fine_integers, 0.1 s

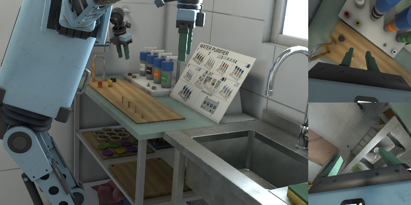R 333 -371 353, -1 0 -100, 42 91 0, 110. L 340 589 164, 23 17 -96, 57 -82 -1, 38. Base. Camera -36 -1454 543, 25 93 -28, 97 -24 6
33335,-37091,35299,-6785,-30620,3,11000,33982,58941,16442,-28796,-9041,-4156,3771,0,0,0

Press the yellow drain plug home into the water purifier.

33368,-37080,35281,-6782,-30623,22,11000,29363,57970,13217,-27912,-10277,-4999,3771,-5,22,-1
